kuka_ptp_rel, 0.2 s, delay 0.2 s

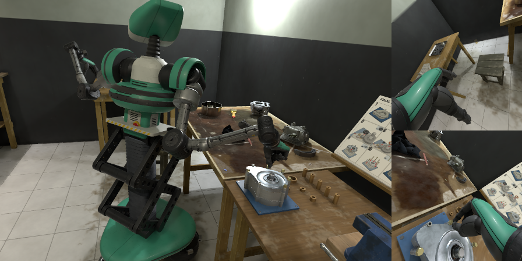R joints -35 9 99 110 85 -92 -52, 27 -609 108, 7 -3 -100, 97 -25 7, 0, tips 14 44 123, 16 55 125, 6 44 72, -10 40 64, -21 39 58. L joints 5 50 79 90 59 -115 -44, 241 677 226, 0 0 -100, -100 0 0, 96, tips 15 12 123, 21 -106 124, 4 -106 125, -13 -107 122, -28 -104 102. Torso joints 200. Base. Camera -838 -746 581, 81 44 -39, 50 -86 6

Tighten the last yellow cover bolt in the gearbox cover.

R: PTP_REL {A1 0.60, A2 -1.57, A3 0.08, A4 2.36, A5 -2.63, A6 1.96, A7 4.45}
R: SET_thumb({thumb_x -1.0, thumb_y -4.3, thumb_z 1.5})
R: SET_index({index_x -1.5, index_y 6.5, index_z 2.3})
R: SET_middle({middle_x 0.0, middle_y -0.1, middle_z 4.7})
R: SET_ring({ring_x 0.0, ring_y -0.1, ring_z 5.1})
R: SET_little({little_x -0.3, little_y 0.0, little_z 3.3})
